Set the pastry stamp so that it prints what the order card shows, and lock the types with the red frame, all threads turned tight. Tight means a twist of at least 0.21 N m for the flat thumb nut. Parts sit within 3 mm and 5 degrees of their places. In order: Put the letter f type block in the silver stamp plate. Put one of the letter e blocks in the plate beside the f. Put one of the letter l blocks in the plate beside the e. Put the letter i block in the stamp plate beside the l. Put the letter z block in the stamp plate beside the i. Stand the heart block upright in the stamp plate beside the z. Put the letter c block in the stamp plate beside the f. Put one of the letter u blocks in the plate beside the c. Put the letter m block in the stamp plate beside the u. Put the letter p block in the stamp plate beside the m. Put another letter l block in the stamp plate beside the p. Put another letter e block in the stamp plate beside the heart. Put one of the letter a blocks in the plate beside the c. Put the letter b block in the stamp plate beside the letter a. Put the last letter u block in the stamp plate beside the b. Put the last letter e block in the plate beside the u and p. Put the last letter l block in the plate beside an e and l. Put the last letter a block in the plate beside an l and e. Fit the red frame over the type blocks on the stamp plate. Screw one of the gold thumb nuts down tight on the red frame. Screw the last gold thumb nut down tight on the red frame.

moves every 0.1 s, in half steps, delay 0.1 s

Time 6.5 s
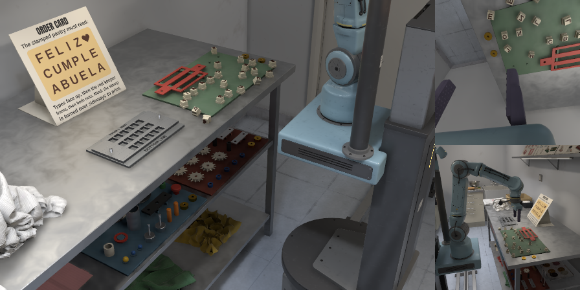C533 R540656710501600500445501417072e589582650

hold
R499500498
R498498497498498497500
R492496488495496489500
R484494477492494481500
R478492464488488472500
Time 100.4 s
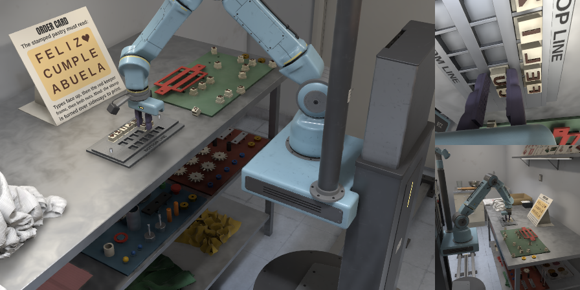C533 R443716610500600500416500554023e502610612

R503464508
R513470523500502500500
R524482542500504500504
R535492568500506500500
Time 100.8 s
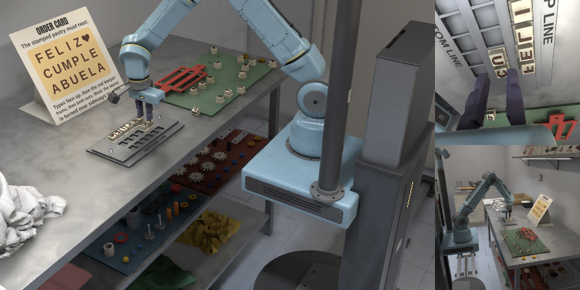C533 R446710615500600500417500556024e507606613

R544496589500508500500
R553500602500510500500
R554500606500510500500e539490553
R553500609500510500500e539496556
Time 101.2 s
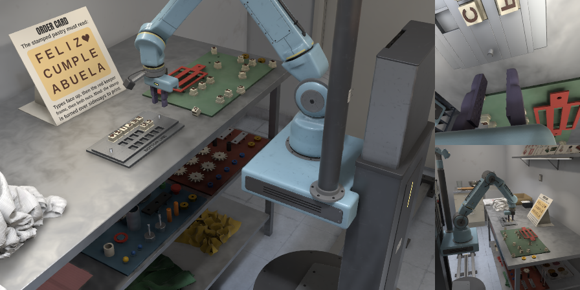C533 R458710639500600500421500562027e515603623

R555500608500510500500e538498552
R555500608500510500500
R553500609500510500500
R553502609500510500500
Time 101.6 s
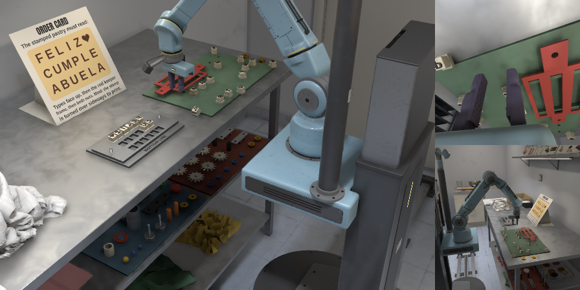C533 R469710659500600500426500567027e522603634

R556500610500510500500
R556500610500510500500
R554500606500508500500e533516552
R552500607501510502500e533520552
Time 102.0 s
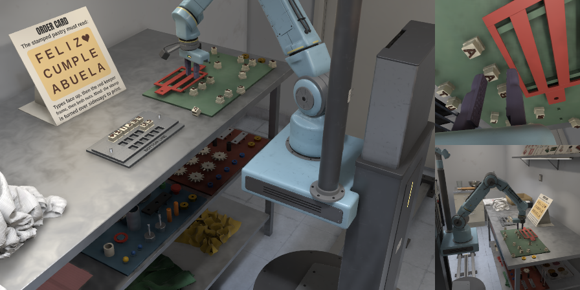C533 R482710686499600500431500572027e529606645

R554500611501510502500e531524552
R552500607500510500500e528526551
R551502603500510500500
R546502592500508500500
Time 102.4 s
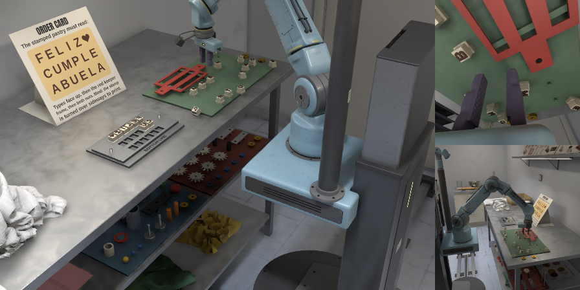C533 R493710707499600500436500577027e536612656

R539502578502506499500
R526506552502504499500
R515508529500502500500
R506506513
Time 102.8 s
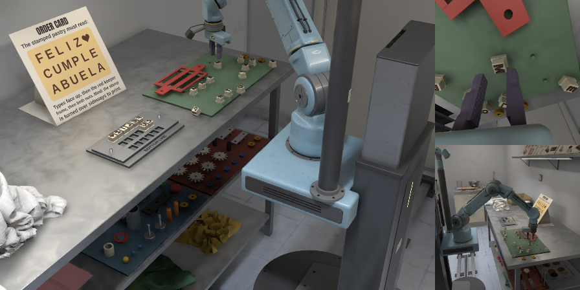C533 R499711719499600500439500579027e538617662

R502506503
hold
hold
hold
R502506499
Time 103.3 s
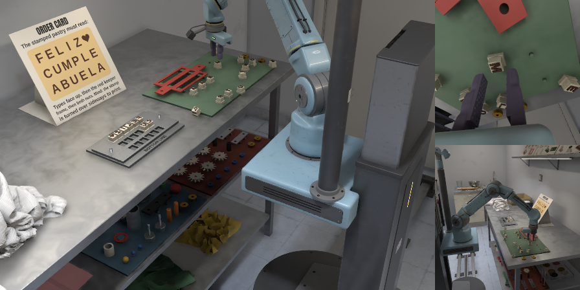C533 R499712719499600500439500579027e538617663

R503512498503502501500
R503520498
R502524496
R502528499
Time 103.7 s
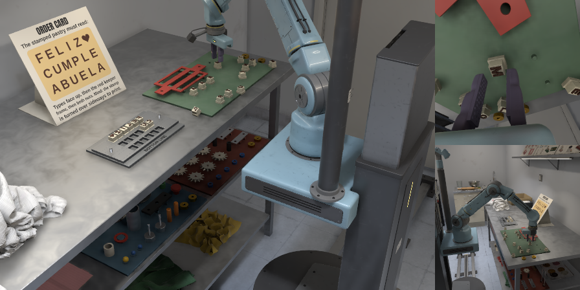C533 R500716719499600501440499580027e538618663

R502522499500500500496
R502514496
R502508496
hold
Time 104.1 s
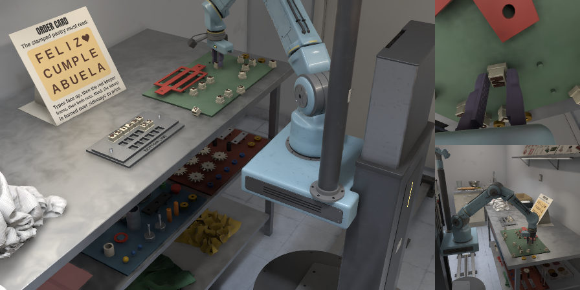C533 R500719718499600501440499580023e537619664

hold
R500500500500500500487
hold
hold
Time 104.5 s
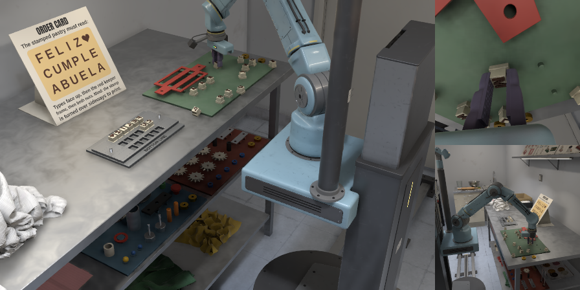C533 R500719718499600501440499580017e537619664

hold
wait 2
R500490500
R500476500
R499462498
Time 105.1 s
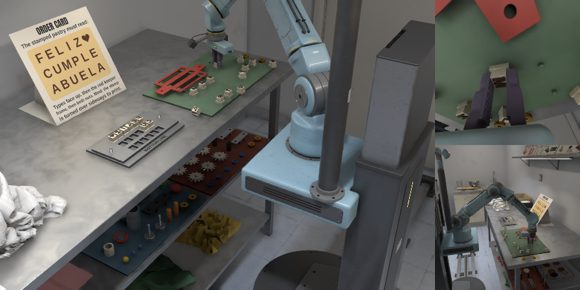C533 R500718718499600501440499580017e537618663

R497458492e511480485
R487462475500498500500
R478470457500496500500
R461484430499494498500
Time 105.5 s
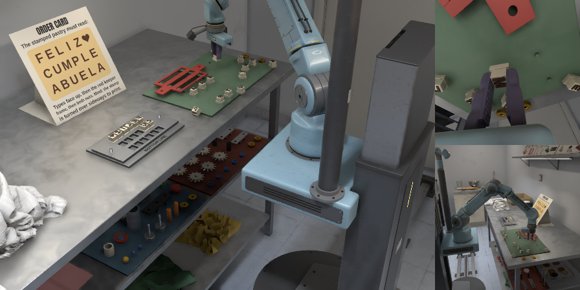C533 R499710714499600501439498579017e538613658

R451496408499492498500
R445500395500490500500
R443500389500490500500e474474452
R442500387500490500500
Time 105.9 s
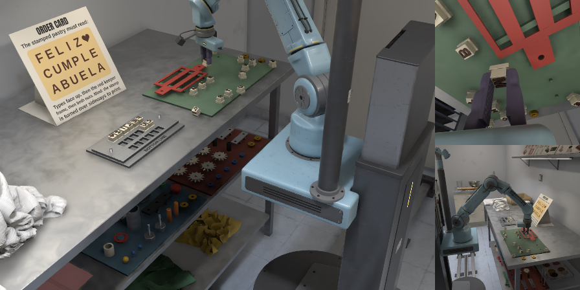C533 R486708691499600501433499574017e533606647

R442500387498490501500
R442500387497490499500
R442500387499490498500
R441500385500490500500
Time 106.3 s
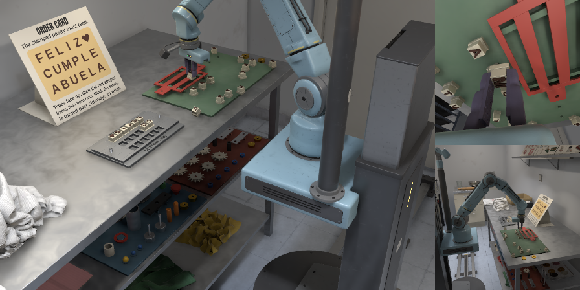C533 R475709670499600500429499570017e525603636

R441498385500490500500e468494454
R442498387500490500500e468498457
R441500390500490500500
R440500388498490501500
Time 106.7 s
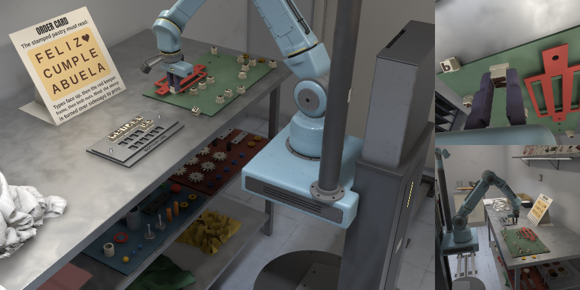C533 R460708642500600501423499564017e518602625

R443500389498490501500
R443500389500490500500
R442500392500490500500
R449502401499492498500e465518463
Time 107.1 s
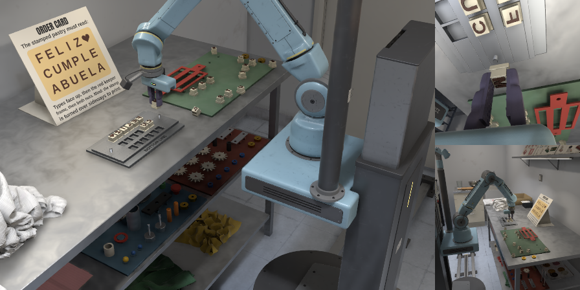C533 R447708618499600501418499558017e509605614

R460502421500492500500
R472504449
R484508470498498501500
R494518487
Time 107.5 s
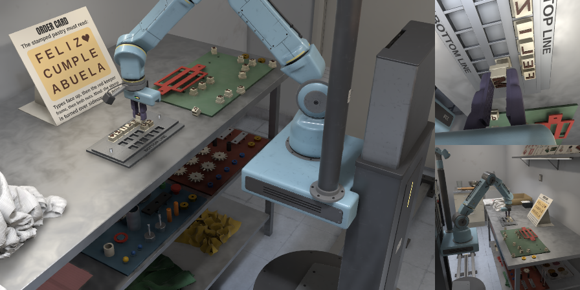C533 R440709605499600501416499555017e504608609

R498526497
R500524500
R501518502
hold
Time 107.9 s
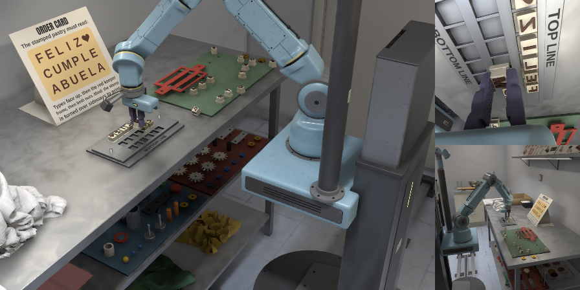C533 R440714604499600500416499555017e501610609

hold
R500500500
hold
R500502500
R500504500
R501508502
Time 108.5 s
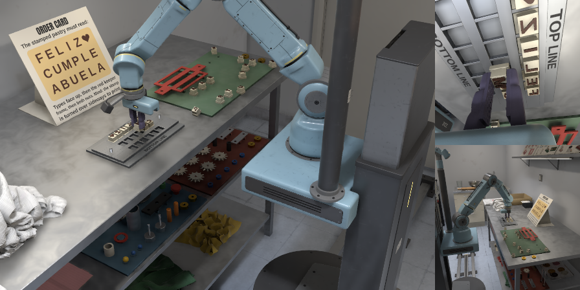C533 R440715605499600500416499554017e501610609

R501510502
R500510500
R499510498
R500510500
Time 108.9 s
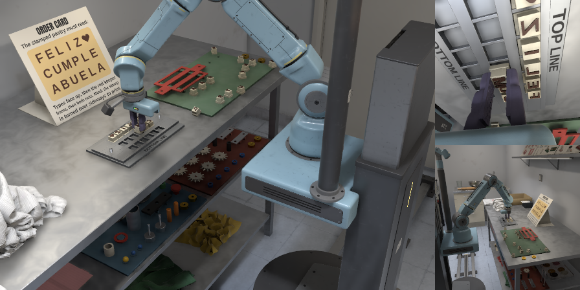C533 R440717605499600500416500555017e500611609

R500508500
R500508500
R500506500
hold
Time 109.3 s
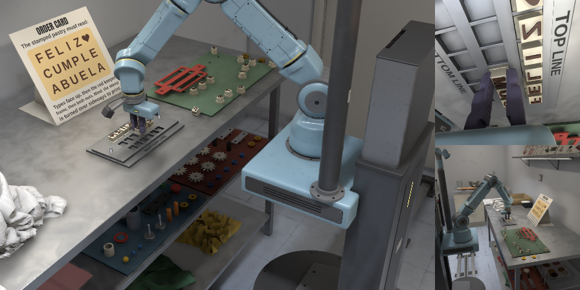C533 R440719605499600500416500555017e499612609

hold
R500500500500500500510
R500500500500500500506
hold
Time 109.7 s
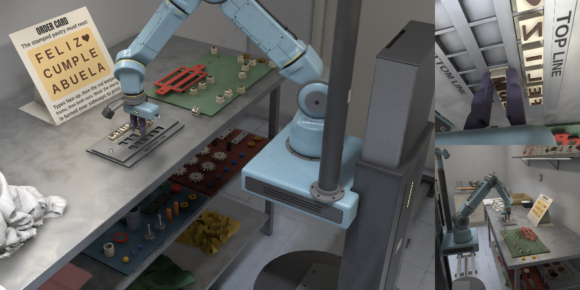C533 R440719605499600500416499555023e499612609

hold
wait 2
R498490501
R497478502
R499466503502498499500
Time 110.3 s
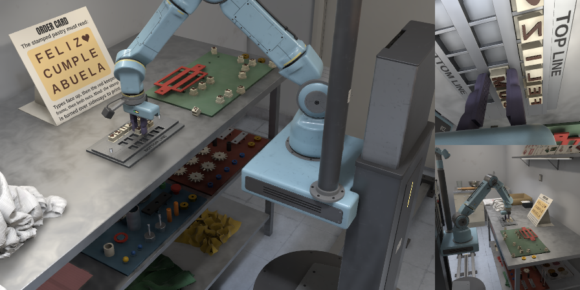C533 R440717605499600500416500555023e500611609

R505462504502494499500
R518470509505480497500
R534482521507464493504
R555492535511442488500
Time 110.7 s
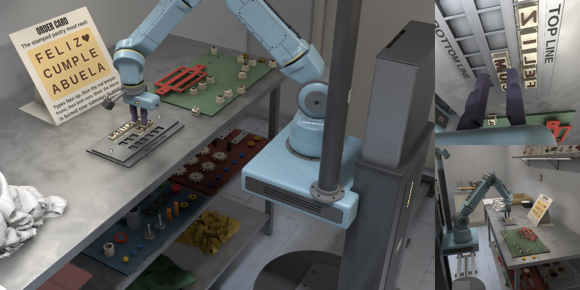C533 R444710607502600503409500541026e505607609

R572498545513424484500e531478520
R582498548513414477500e532480522
R584498551512412472500
R586500555509410467500
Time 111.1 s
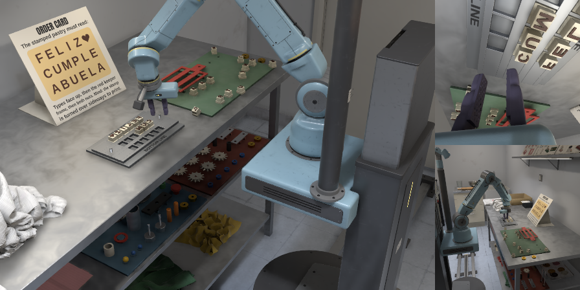C533 R458710616511598515401512490027e512602613

R585500553507412464500
R573502547503422466500
R560506539501436470500
R543514527502458479500
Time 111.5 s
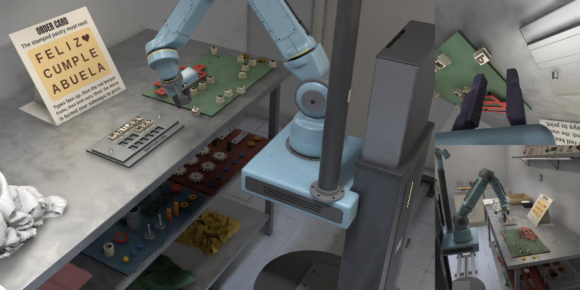C533 R477710628522593530436536433027e516600615

R525522515501478487500
R509520506501490494500
R502516503
R502508499500500500500
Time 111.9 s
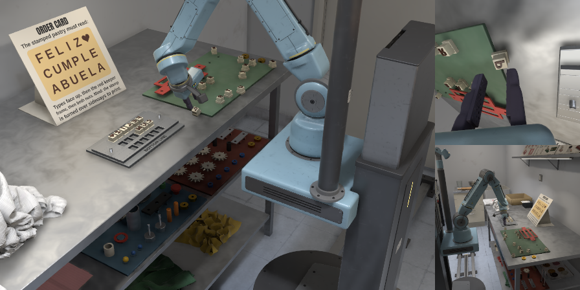C533 R480714630524591533446540427027e514601616

hold
hold
R499506503501500497500
R501512504
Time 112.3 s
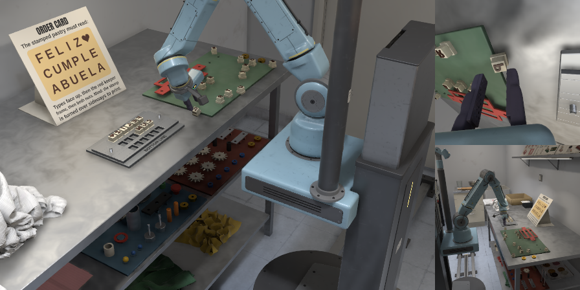C533 R480715630524591533445540427027e514602616

R502520506501500497500
R506524508
R507524510499500498500
R508518509499500498496
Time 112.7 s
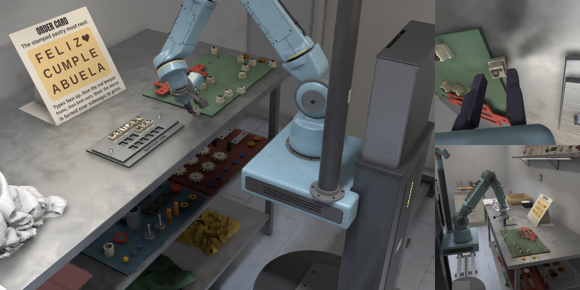C533 R481719631526591533446542427027e511605618

R506512508
R503506505
R502502503
hold
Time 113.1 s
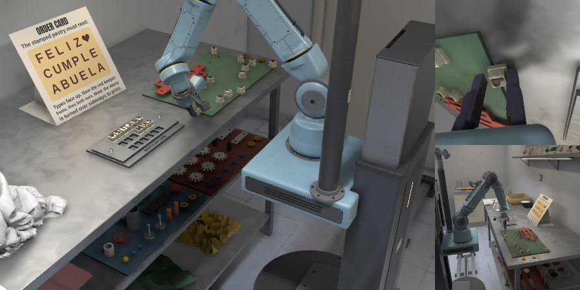C533 R482722633526591532447542426027e510605619

hold
R500500500500500500487
hold
hold
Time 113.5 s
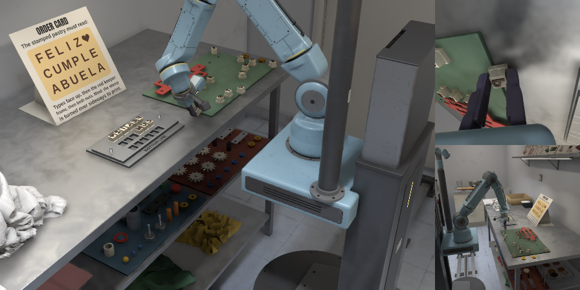C533 R482722633526591532447542426018e510605619

hold
hold
hold
R500488500
R500474500
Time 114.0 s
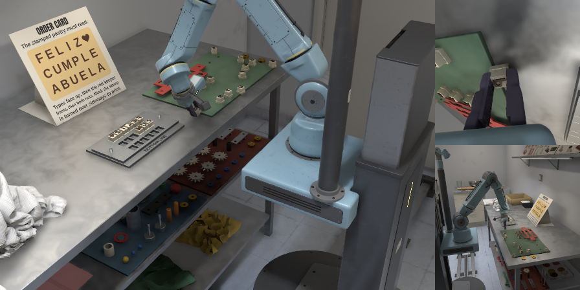C533 R482721633526591532447542426017e511605619

R499460498500498500500
R495452496497494499500e533476499
R484452487492484498500
R472462478487472495500
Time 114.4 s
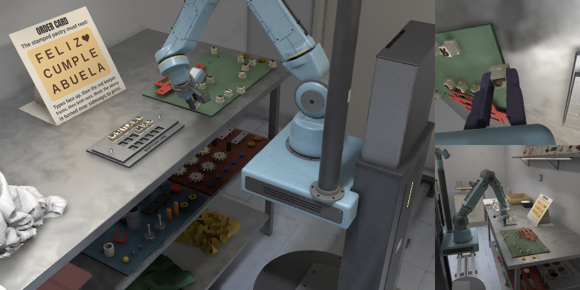C533 R481712632525591532449541424017e517600618

R454478461480454492500
R442492450473438492500
R434500443469430494500
R430502441471426496500
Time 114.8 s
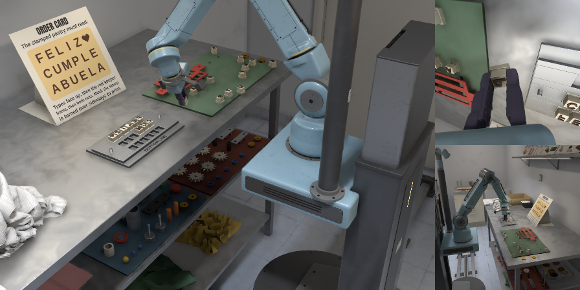C533 R468708621518596523492525404017e515602619

R429502439472422498500
R428502438473422499500
R428502438475420503500
R429502439476420504500e465540524
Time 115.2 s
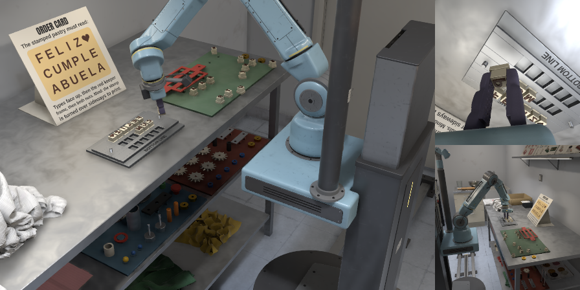C533 R455708610510599513542508410017e508608623

R437502447482430505500e469538522
R446502457486442507500
R465504471490462507500
R481510484495478503500
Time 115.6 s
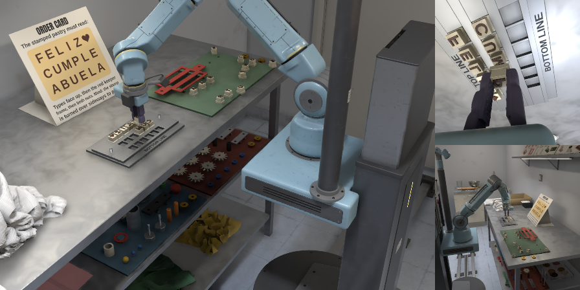C533 R441709599502600503581501441017e503615626

R493518493
R498526497
R500522500500500500500
R500518500
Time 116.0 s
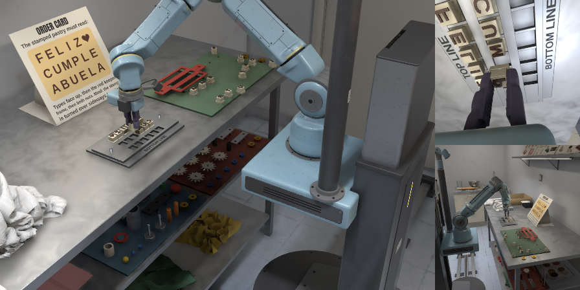C533 R440713598501600503583500445017e500618627

R500510500
hold
hold
hold
R500504500
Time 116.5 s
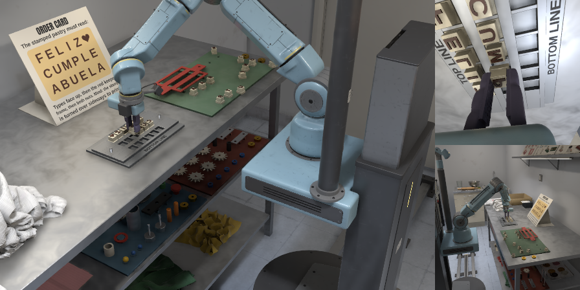C533 R440714598501600503583500445017e499618627

R499510498
R499512498
R500510500
R501510502
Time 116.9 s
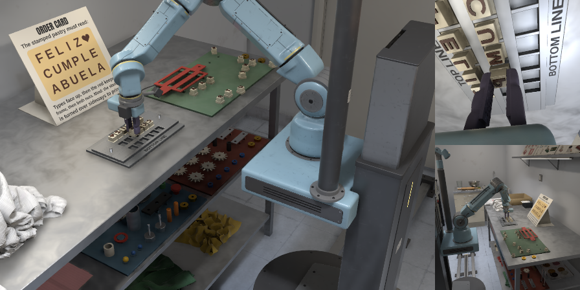C533 R440717597501600503584500445017e498619627

R500510500
R500510500
R500510500
hold
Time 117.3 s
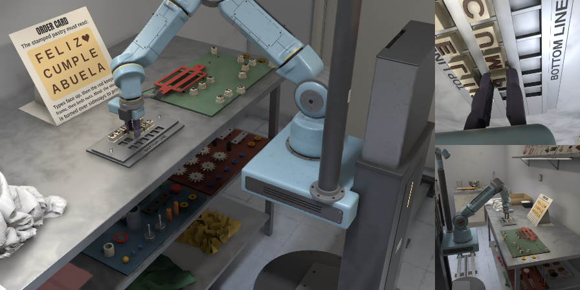C533 R440719598501600503583500445017e497620627

R500502500
hold
hold
R500500500500500500510
R500500500500500500506
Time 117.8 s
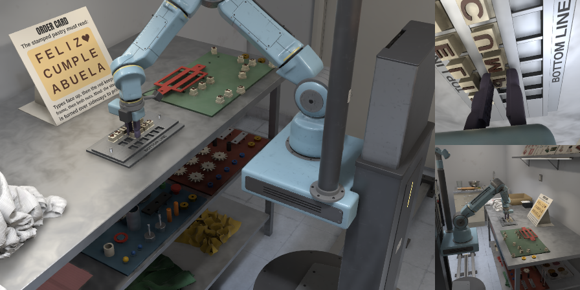C533 R440719598501600503583500445018e497620627

hold
hold
hold
hold
R502490499
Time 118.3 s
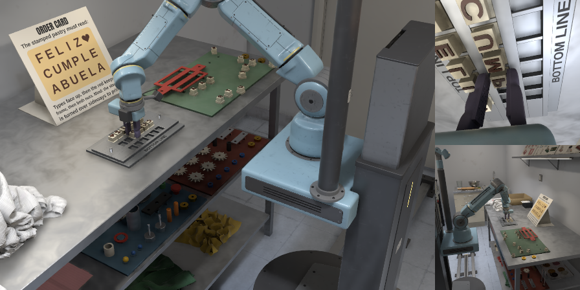C533 R440719598501600503583500445023e497620627

R503478498
R504468499
R506462505500504500500
R515468521500514500500
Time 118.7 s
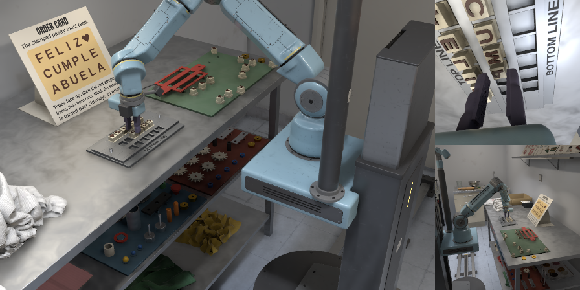C533 R441713598501600503583500444023e501617626

R529480538500524500504
R545490561501538502500e546470529
R560496580499552503500
R571500592498560501500
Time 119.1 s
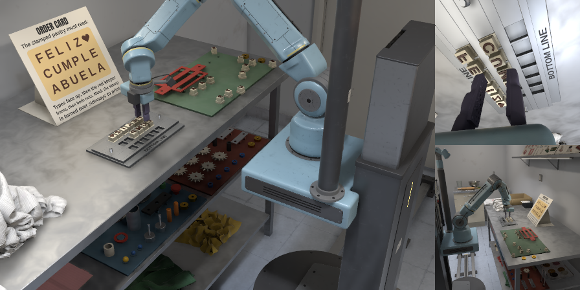C533 R451710610501600502564501423027e511610632

R573500593500560500500
R576500596501562502500
R579500596499562503500
R577500595498562501500
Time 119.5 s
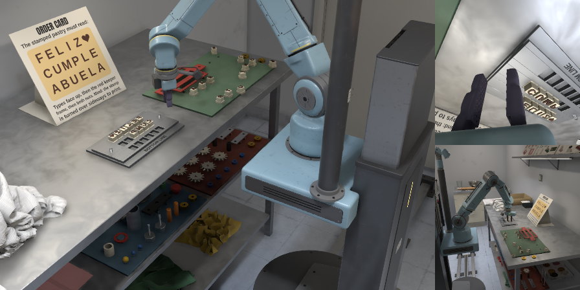C533 R468710631500600502522502402027e525603636

R577500598500564500500e561482521
R576500596500562500500
R577500595500562500500
R575500594500562500500
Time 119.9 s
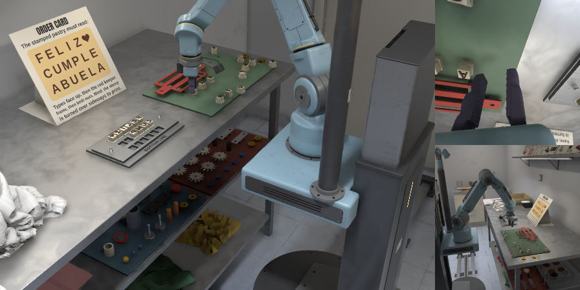C533 R485710652500600501474501403027e538599640

R576500596500562500500
R576500596498562501500
R577500595498564501500
R577500598500562500500
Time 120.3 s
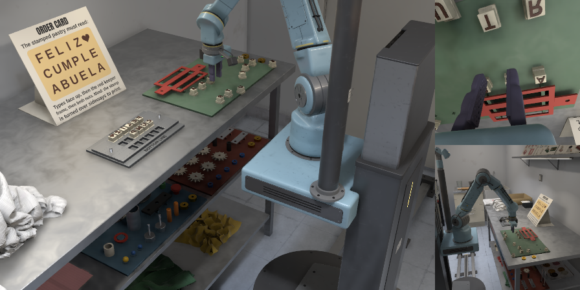C533 R502710673499600500432500427027e548598644

R575500594499560498500e538510527
R566500581499554498500e534512528
R555504566500544500500
R536506546500530500500
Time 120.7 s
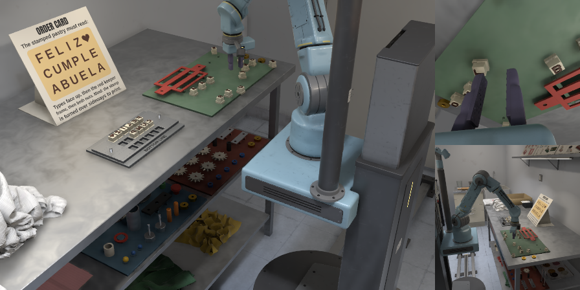C533 R517710691500600499408499460027e555601650

R521508527500516500500
R508506512
R501504502500502500500
hold
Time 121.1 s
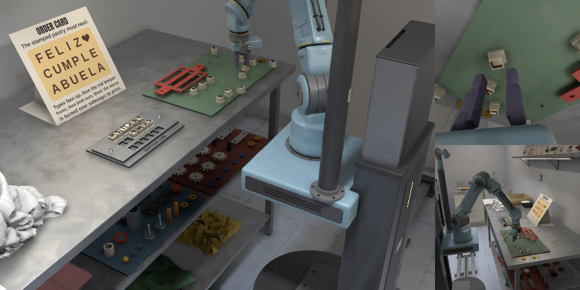C533 R520712694499600499405499468027e556602652

R500502500
hold
hold
R501506497
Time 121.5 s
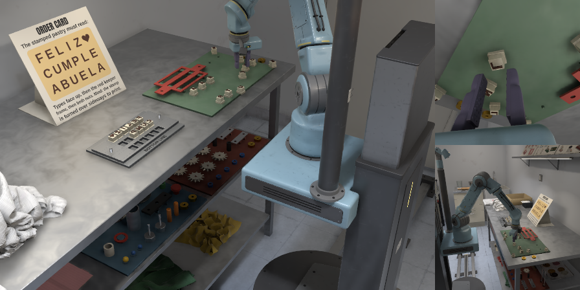C533 R520712694499600499405499468027e556602652

R502512496502500499500
R503520498
R503526501
R503528501
